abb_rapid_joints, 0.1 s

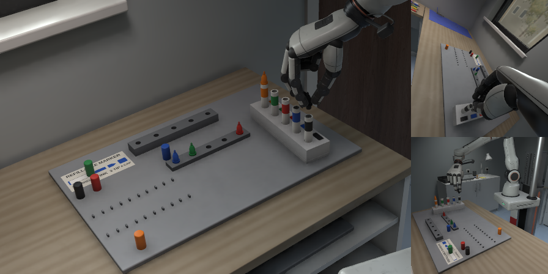R joints 11 7 113 -112 -70 98, 554 58 169, 4 7 -100, 42 90 8, 5, tips 21 53 177, 34 78 179, 9 79 178, -15 57 90, -31 56 81. Torso joints 510. Base. Camera -476 557 858, 80 -20 -56, -30 -95 -9
MoveAbsJ [11.5,6.5,113.0,-112.2,-70.0,97.7], vmax, fine, tool0;
g_MoveTo 4.7;
Set_thumb [21.0,52.5,176.5];
Set_index [33.8,78.3,178.6];
Set_middle [8.6,78.8,177.8];
Set_ring [-14.5,57.3,89.6];
Set_little [-30.7,56.4,81.2];
Set_torso [509.5];
Set_base [0.0,0.0,0.0];

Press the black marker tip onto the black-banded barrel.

MoveAbsJ [11.3,6.8,112.6,-112.8,-70.2,98.4], vmax, fine, tool0;
g_MoveTo 0.0;
Set_thumb [22.1,55.3,176.1];
Set_index [33.5,76.7,178.1];
Set_middle [8.6,77.8,177.3];
Set_ring [-14.7,57.4,89.3];
Set_little [-30.3,56.5,81.2];
Set_base [-0.1,-0.1,0.0];
